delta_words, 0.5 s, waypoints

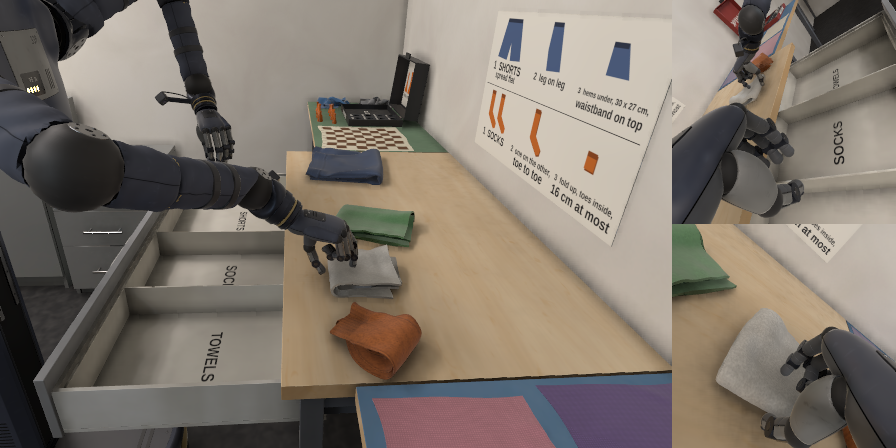R 19 450 730, 26 97 2, 96 -26 5, 29, tips 15 17 124, 15 77 126, 7 43 74, -10 40 66, -22 39 60. L -305 379 1097, 12 97 -23, -45 26 85, 25, tips 15 -26 125, 21 -67 126, 4 -67 126, -13 -67 122, -27 -70 109. Base. Camera 624, 2 45 89, 100 -4 0

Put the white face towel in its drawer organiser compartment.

R right 3 down 12 tipaway 0 open 1t500500500i500500500m500500500r500500500l501500499 L right 0 open 1t500501500i500500500m500500500r500500500l500500500 B500500500
